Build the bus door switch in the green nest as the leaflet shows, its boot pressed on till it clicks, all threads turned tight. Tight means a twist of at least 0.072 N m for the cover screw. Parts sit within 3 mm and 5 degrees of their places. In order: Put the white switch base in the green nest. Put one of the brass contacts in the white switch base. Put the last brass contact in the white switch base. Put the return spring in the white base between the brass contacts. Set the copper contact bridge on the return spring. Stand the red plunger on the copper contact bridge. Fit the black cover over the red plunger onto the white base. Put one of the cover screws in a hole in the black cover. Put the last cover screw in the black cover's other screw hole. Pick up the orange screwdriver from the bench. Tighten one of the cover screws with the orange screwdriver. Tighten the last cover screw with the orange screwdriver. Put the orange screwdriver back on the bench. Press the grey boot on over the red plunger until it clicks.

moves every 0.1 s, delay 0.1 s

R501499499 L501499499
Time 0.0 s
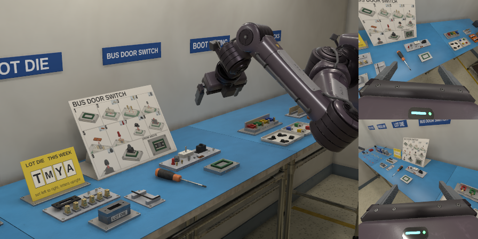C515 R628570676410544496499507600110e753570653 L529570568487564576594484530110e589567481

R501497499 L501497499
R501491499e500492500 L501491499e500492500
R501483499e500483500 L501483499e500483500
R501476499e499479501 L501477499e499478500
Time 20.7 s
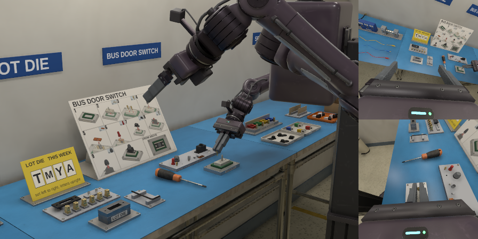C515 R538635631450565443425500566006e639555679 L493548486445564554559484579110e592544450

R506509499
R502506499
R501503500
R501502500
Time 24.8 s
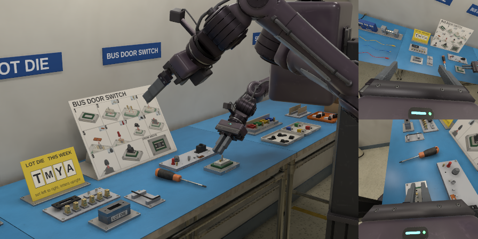C515 R535636632443566451435500576014e641555678 L493548487445564554559484579110e592544450

R483497500500517501500
R483498501500518501500
R484499501500519501500
R484499501500518500500
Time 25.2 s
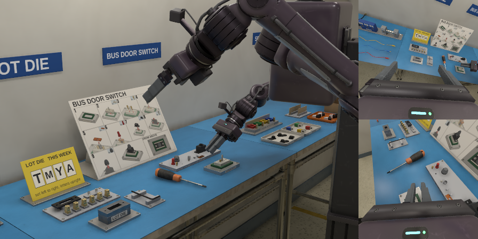C515 R527635632431565468458500591014e642560675 L493548486445564554559484579110e592544450

R484499501500518500500e501521485
R484499502500518501500
R485499502500518501500
R484499502500518500500
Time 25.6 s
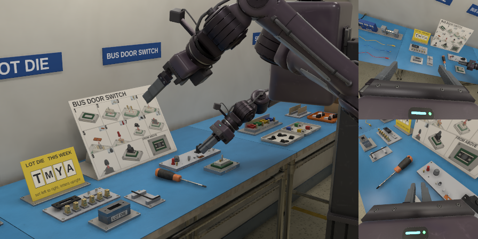C515 R520635633424564488484500599014e642570668 L493548486445564554559484579110e592544450

R485500501500518500500
R485501502500518501500
R486501502500518500500
R486501502500518500500
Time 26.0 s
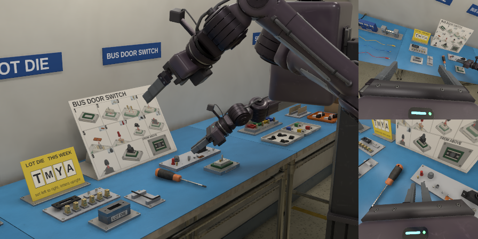C515 R513635634424565508511500599014e638580659 L493548486445564554559484579110e592544450

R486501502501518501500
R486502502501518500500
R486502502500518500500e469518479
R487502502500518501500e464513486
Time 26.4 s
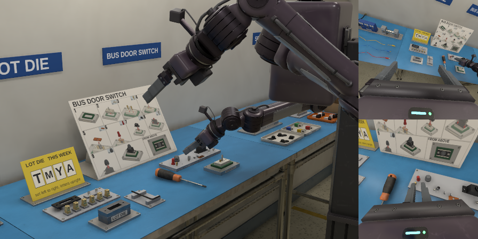C515 R506636634429565529538500593014e627590648 L493548486445564554559484579110e592544450

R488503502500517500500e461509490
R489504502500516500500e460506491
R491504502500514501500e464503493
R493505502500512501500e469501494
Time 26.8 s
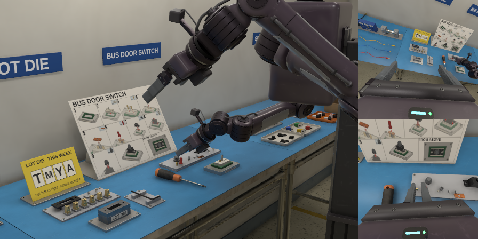C515 R501638635438564545558500581014e611592645 L492548486445564554559484579110e592545450

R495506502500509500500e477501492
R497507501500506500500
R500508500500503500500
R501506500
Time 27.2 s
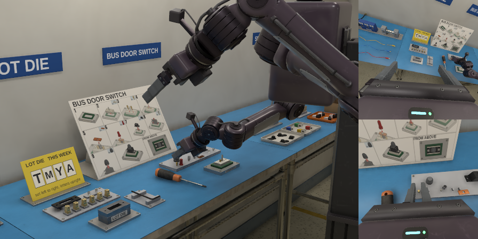C515 R499642635442564551566500575014e604593642 L492548486445564554559484579110e592545450

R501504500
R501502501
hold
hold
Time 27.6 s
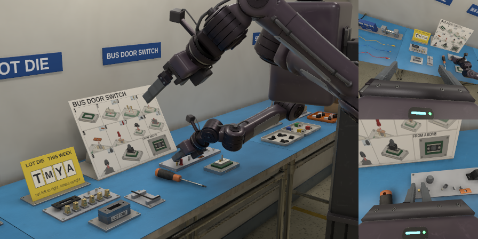C515 R499643635442564551566500575014e604593641 L492548486445564554559484579110e592545450

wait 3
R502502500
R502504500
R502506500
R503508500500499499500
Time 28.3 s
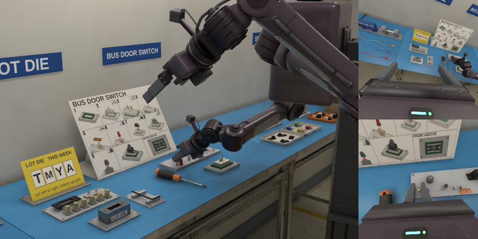C515 R499643635442564551566500575014e604593641 L493548486445564554559484579110e592544450

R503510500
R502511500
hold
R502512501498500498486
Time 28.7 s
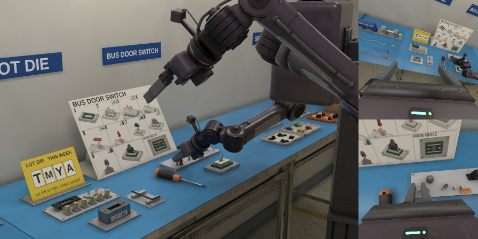C515 R499643635441563551566500575014e604593641 L493548486445564554559484579110e592545450

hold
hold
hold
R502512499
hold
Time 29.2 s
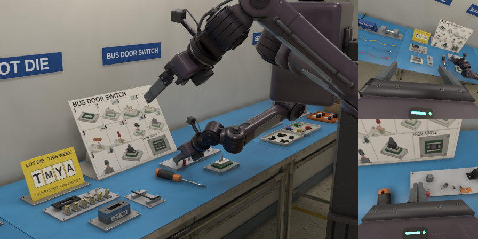C515 R499644635442563551566500575000e604593641 L493548486445564554559484579110e592545450

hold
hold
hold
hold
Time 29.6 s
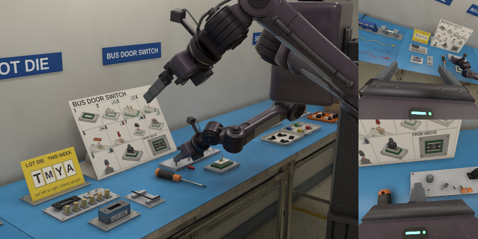C515 R499645634442564551566500575000e604593641 L493548486445564554559484579110e592545450

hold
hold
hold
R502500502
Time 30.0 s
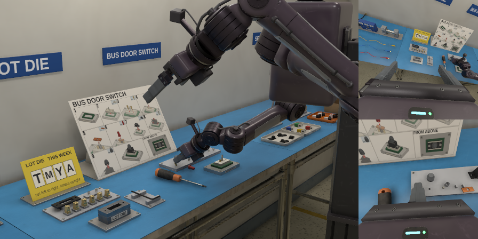C515 R499645634442564550566500575000e605593641 L493548486445564554559484579110e592545450

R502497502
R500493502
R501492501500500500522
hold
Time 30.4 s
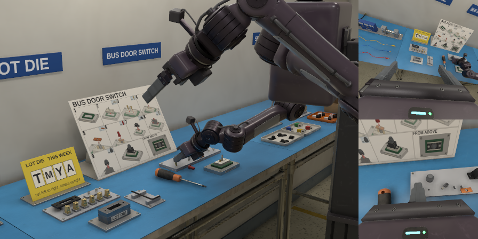C515 R499644635443565550566500575000e605593642 L492548486445564554559484579110e592545450

hold
R501499500
hold
hold
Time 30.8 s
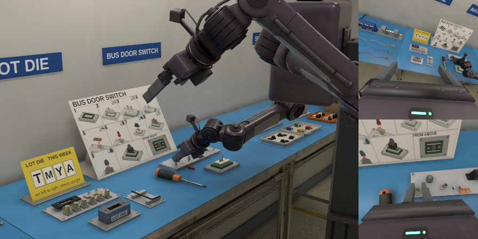C515 R499643635443565550566500575022e604593642 L493548486445564554559484579110e592545450

hold
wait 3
R500502501497500497500
R499504501493500493500
R499505501491501491500
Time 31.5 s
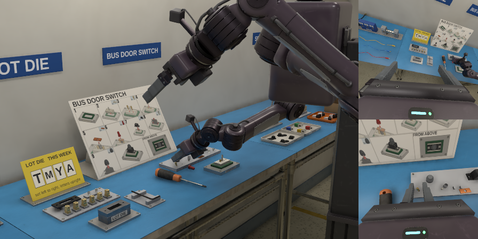C515 R499644635445568548566500575022e605593641 L493548486445564554559484579110e592545450

R500506500492500491500
R501505500495500495500e500499501
R502503501e499498506
R502502502500500500500
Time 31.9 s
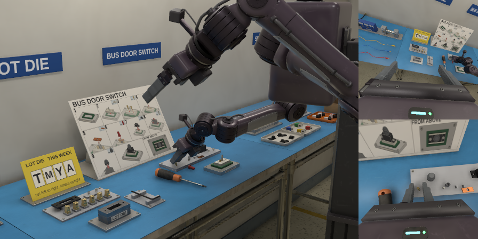C515 R498646635453577542566500575022e605593641 L492548486445564554559484579110e592545450

hold
hold
R501500500500500500478
hold
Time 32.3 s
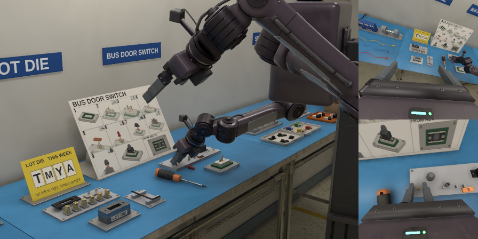C515 R498647635453578542566500575022e605593641 L493548486445564554559484579110e592545450

hold
hold
hold
hold
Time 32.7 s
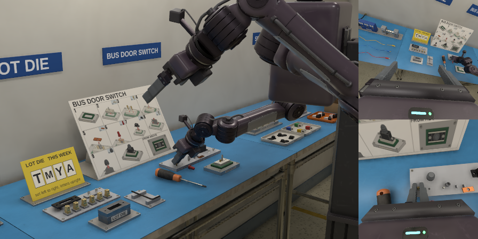C515 R498647635453578542566500575006e605593641 L493548486445564554559484579110e592545450

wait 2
R501496501
R502491501
R502485501
R503481500500498500500
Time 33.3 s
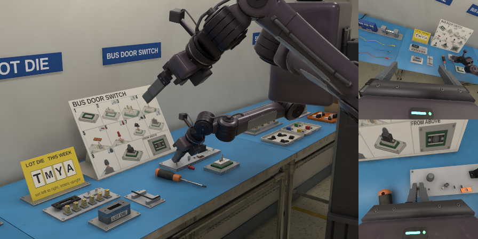C515 R499643635453578542566500575006e605592643 L493548486445564554559484579110e592545450

R506482501501494501500
R511486502501489502500e522495516
R515488502501485502500e534495514
R517488502501483502500
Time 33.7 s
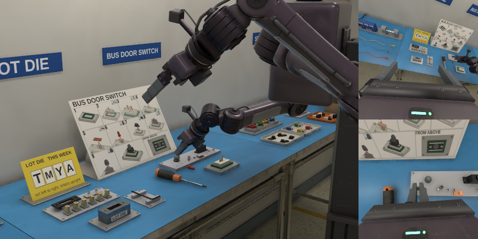C515 R502637636445576535554500584006e614590649 L492548486445564554559484579110e592545450

R517488501501482503500
R517489501501482503500
R517490501501482502500
R517490501501482502500
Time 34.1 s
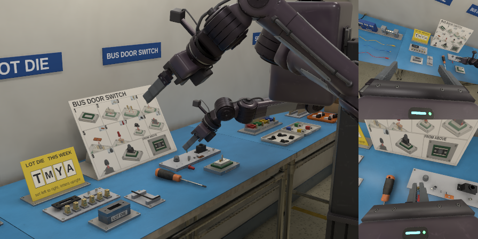C515 R509632636435573520529500596006e631587651 L493548486445564554559484579110e592544450

R518491501500482503500
R519492500500481503500
R519493500500481502500e521480516
R519494500500482502500e517479517
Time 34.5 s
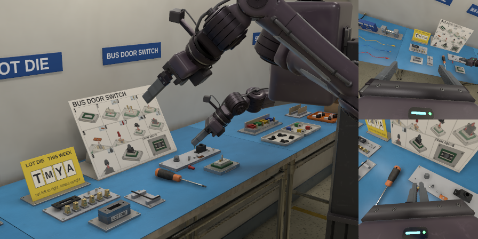C515 R517628636429571502502500600006e643579657 L493548486445564554559484579110e592544450

R520494500499482502500e515476520
R519495500499481502500
R519495500499481503500
R519496501499482503500
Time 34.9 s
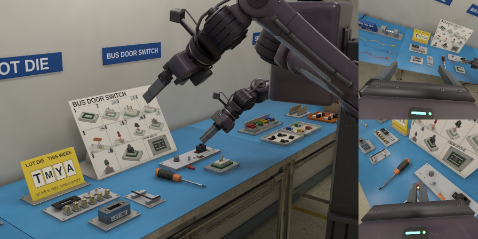C515 R525626636429568481474500596006e648568666 L493548486445564554559484579110e592544450

R520497500499482502500
R520499500499482502500
R520501500499482503500
R520503501499482503500
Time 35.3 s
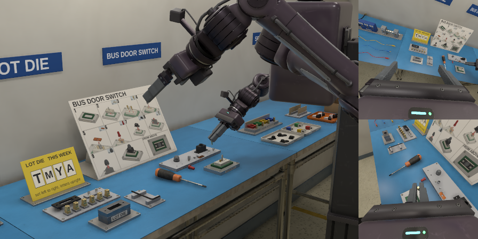C515 R534625636435565461448500586006e650558672 L493548486445564554559484579110e592544450

R519505500499483502500
R518509500498484501500
R516514501498486501500
R513518500499489501500
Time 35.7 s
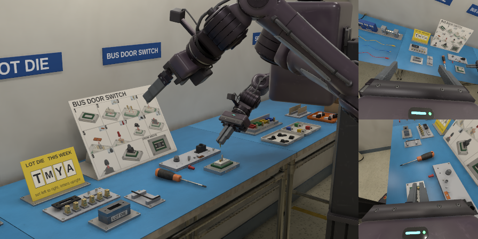C515 R541629636445562445429500571006e648555675 L493548487445564554559484579110e592544450

R509519499500493501500
R505518500500496500500
R502513500
R501508500
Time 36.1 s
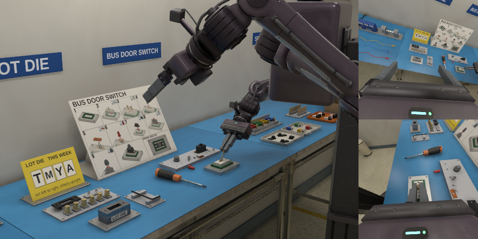C515 R543637636449562440424500565006e646559674 L493548487445564554559484579110e592544450

R502505499
hold
R501501500
hold
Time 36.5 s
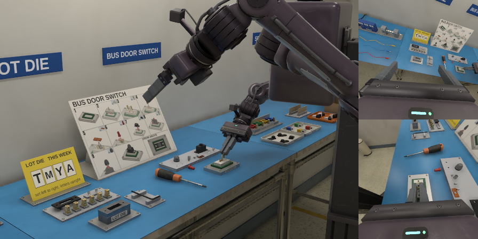C515 R544638636449562441424500566006e646560674 L493548487445564554559484579110e592544450

hold
R501499500
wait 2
R501501500
R501502499
R501503499500500501500
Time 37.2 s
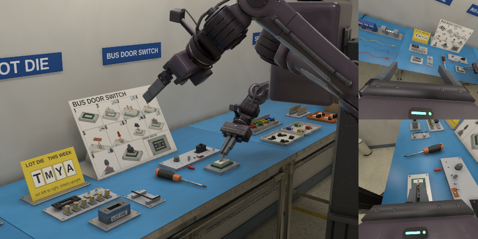C515 R544639636449562441424500566006e646560674 L493548487445564554559484579110e592544450

R501503499
R501503499
R501503500
R501502500
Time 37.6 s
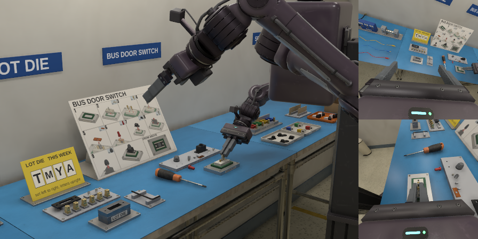C515 R544640636448561441424500566006e645561673 L493548487445564554559484579110e592544450

R501502500
hold
hold
hold
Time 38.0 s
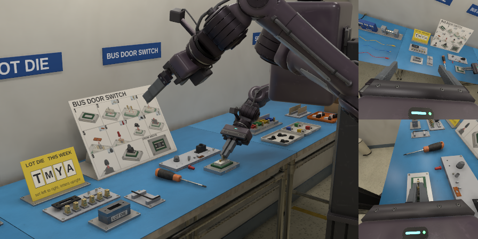C515 R544641636448561441424500566006e645561673 L493548487445564554559484579110e592544450

R501501500
R501503500
R501504499
R501503499
R501502500
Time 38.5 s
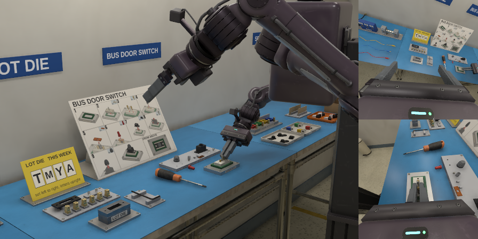C515 R544643636448561441424500566006e645562673 L493548487445564554559484579110e592544450

R501501500500500500510
R501500500500500500508
hold
hold
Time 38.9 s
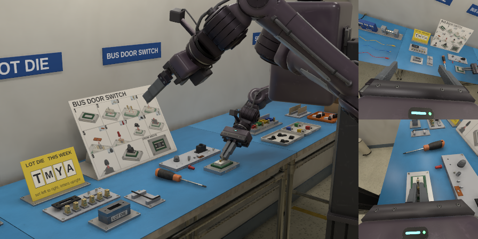C515 R544643636448561441424500566006e645562672 L493548487445564554559484579110e592544450

hold
hold
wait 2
R501497500
R501493500
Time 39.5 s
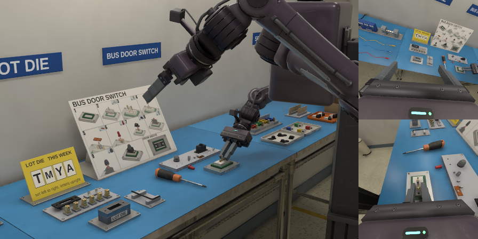C515 R544643636448561441425500566014e645562673 L493548487445564554559484579110e592544450

R501486500
R498481500500500500505
R488484504500498499500
R475489509501497499500
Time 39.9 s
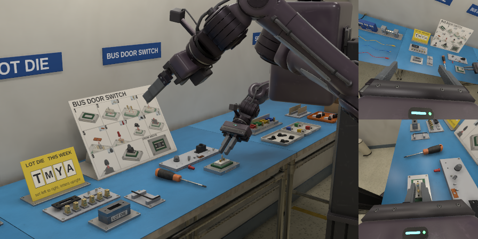C515 R541636637449562440424500565014e644560674 L493547486445564554559484579110e592544450

R464494513502496499500
R459498515502495499500
R458502515502495498500e451520498
R461504514502496498500
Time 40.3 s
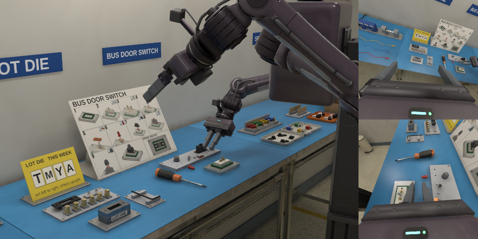C515 R524636643455565439420500560019e626568675 L492548487445564554559484579110e592544450

R468506511502496499500
R475508509502497499500
R483511507501498499500e472497501
R491512504501499500500e481496502
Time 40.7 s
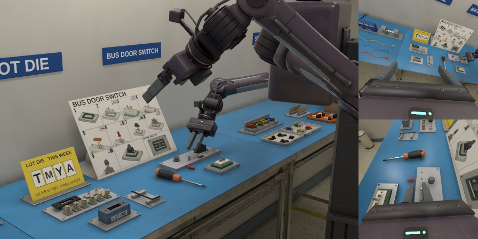C515 R512640647459567438417501556019e609570675 L493548486445564554559484579110e592545450

R497509503e490499500
R500506501
R501504500
hold
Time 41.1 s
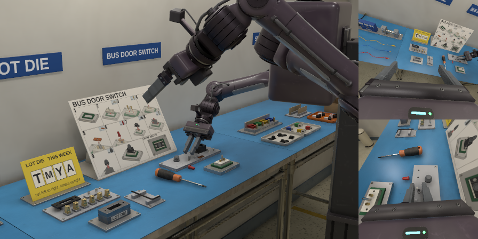C515 R511643648459567438417500555019e607570674 L493548486445564554559484579110e592544450

hold
R501500500
hold
hold
hold
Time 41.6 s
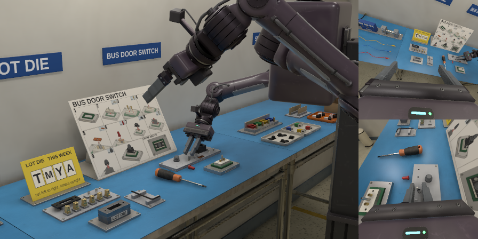C515 R511643648459567438417500555019e607570674 L493548486445564554559484579110e592544450

R501501500e497496503
R502504501e497495504
R502505503e497497502
R502505502e496498501
R501505501e496497502
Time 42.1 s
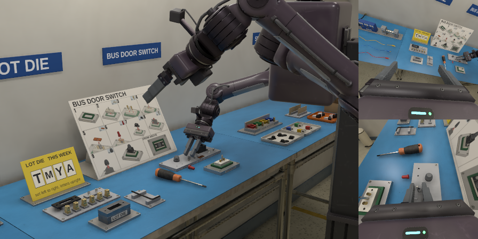C515 R511645649459567438417500555019e606568675 L493548486445564554559484579110e592544450

R501504500e497498502
R501502500e497498502
Re498497502
R502500500
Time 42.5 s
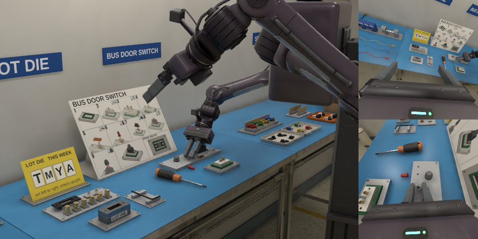C515 R511647649459567438417500555019e605567676 L493548486445564554559484579110e592545450

R502500500
hold
R501499500500500500481
hold
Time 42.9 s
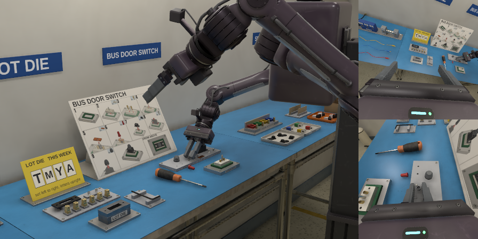C515 R511647649459567438417500555019e606567676 L493548486445564554559484579110e592545450

hold
hold
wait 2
R501497500
R502494500
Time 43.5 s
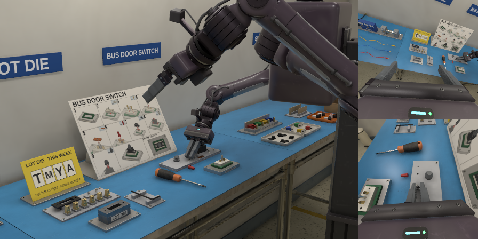C515 R511647649459567438417500555010e606567676 L493548486445564554559484579110e592545450

R507490498
R513487494500501500500
R519485491500502500500
R525483489499503500500
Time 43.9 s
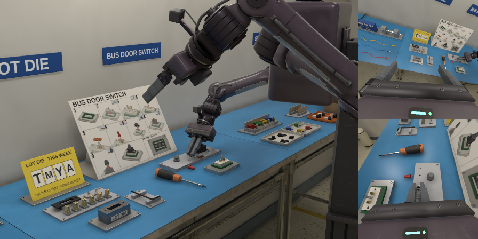C515 R515642647458567439417500556010e613565678 L492548486445564554559484579110e592545450

R531482486499504500500
R535482484500504501500
R535483483500504501500
R534486484499504500500
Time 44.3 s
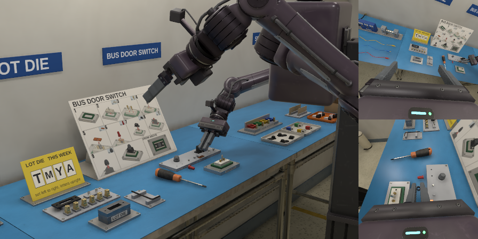C515 R528635641454567442421500561010e631557681 L493548486445564554559484579110e592545450

R530491486499503500500
R525496488500503500500
R517502491
R511507494
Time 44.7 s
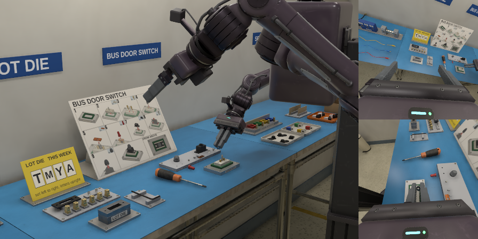C515 R540632635452567444424500565010e640549682 L493548487445564554559484579110e592544450

R506508498
R502506500
R501504499
R501502499500501500500
